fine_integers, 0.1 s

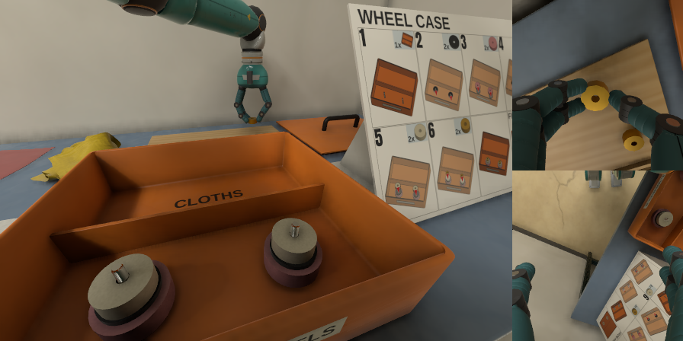R 293 -83 343, 0 0 -100, 0 100 0, 126, tips 0 -75 146, 12 74 147, -12 74 147. L 592 498 48, 2 1 -100, 56 -83 0, 21, tips 0 19 145, 12 -19 146, -12 -19 147. Base. Head 45 30. Camera 172 64 201, 61 61 -50, 71 -71 0
29344,-8268,34254,-25,-31403,15,12610,0,-7488,14559,1151,7363,14674,-1152,7363,14674,59203,49794,4783,-29956,-9244,-407,2108,0,1937,14511,1152,-1852,14617,-1152,-1910,14668,0,0,0,7859,5232

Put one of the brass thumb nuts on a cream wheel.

29320,-8272,34267,-23,-31408,13,12610,0,-7487,14559,1152,7360,14675,-1151,7360,14675,59106,49690,5993,-29960,-9256,-401,614,0,1032,14189,1151,-1217,14395,-1152,-1127,14409,1,-1,0,7860,5229
